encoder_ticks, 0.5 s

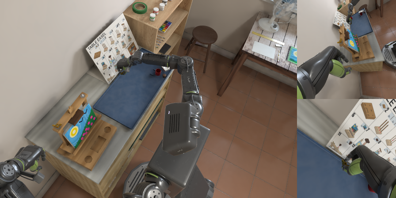R joints 84 64 -96 78 80 -42 16, 584 -425 64, 0 0 -100, 100 5 0, 2, tips 15 35 124, 16 59 125, 7 45 62, -10 43 56, -22 42 50. L joints 119 60 -89 74 126 -96 -43, 464 336 373, -4 0 -100, -37 93 1, 9, tips 15 -29 124, 15 -64 126, 6 -44 74, -10 -40 66, -21 -39 59. Torso joints 421. Base. Camera 49 397 1276, 19 -51 -84, -87 -49 10
3003,2778,955,2931,2964,1569,2225,2,15,35,124,16,59,125,7,45,62,-10,43,56,-22,42,50,3404,2733,1038,2887,3487,957,1558,9,15,-29,124,15,-64,126,6,-44,74,-10,-40,66,-21,-39,59,421,0,0,2048

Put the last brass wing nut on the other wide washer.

3001,2779,956,2927,2971,1572,2217,0,16,45,121,18,48,122,6,45,63,-10,43,56,-22,42,50,3405,2731,1038,2891,3486,959,1563,9,15,-29,124,15,-64,126,6,-44,74,-10,-40,66,-21,-39,59,421,0,39,2048
